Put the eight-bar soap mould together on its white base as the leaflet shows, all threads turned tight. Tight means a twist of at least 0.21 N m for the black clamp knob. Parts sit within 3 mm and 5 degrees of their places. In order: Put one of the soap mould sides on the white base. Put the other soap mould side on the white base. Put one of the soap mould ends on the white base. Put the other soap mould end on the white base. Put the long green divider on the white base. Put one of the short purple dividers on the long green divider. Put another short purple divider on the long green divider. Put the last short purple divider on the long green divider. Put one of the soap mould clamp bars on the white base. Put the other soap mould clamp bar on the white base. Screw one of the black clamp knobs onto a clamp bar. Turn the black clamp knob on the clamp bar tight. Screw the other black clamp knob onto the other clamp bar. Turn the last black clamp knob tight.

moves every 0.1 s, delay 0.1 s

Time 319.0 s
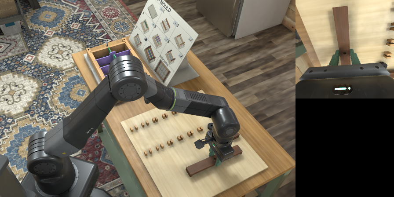C549 R566764404500600501458499591034e484658409

R491447511
R479449523
R468460536
R460477546
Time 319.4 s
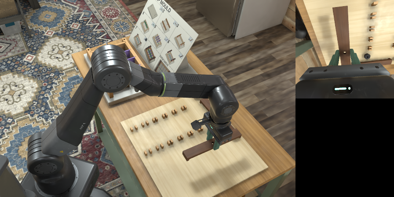C549 R558743413500600500458500591034e471648411

R456491551
R454499552
R453501552
R453502552
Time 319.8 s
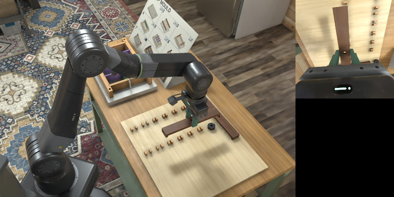C549 R538740435500600500458500591034e456641417

R454501553
R454501553
R454501553
R454501553500500500500
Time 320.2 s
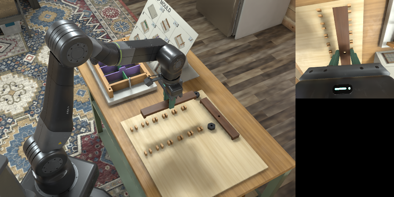C549 R521740455500600500458500591034e447639422

R454502553
R454502553
R454502552
R454502552
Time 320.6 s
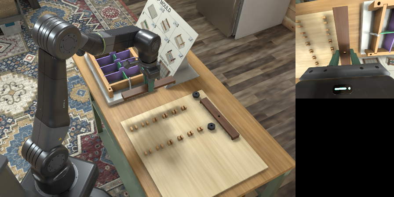C549 R498740480501600500458501591034e436638429

R456503550
R464509541
R475514530
R487515518
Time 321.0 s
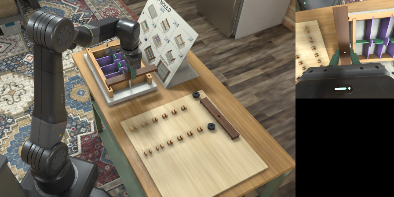C549 R483743497500600500458501591034e432640437

R495513508
R498508503
hold
hold
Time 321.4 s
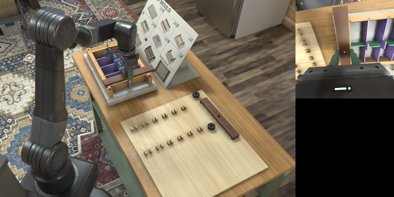C549 R482746499500600500458500591034e432641439

R500501501
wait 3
R500502501
R500504501
R500505501
R500506501
R500507501
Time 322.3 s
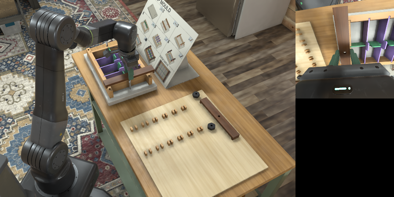C549 R482747499500600500458500591034e433641439

R500507501
R499507501
R499507501
R499507501
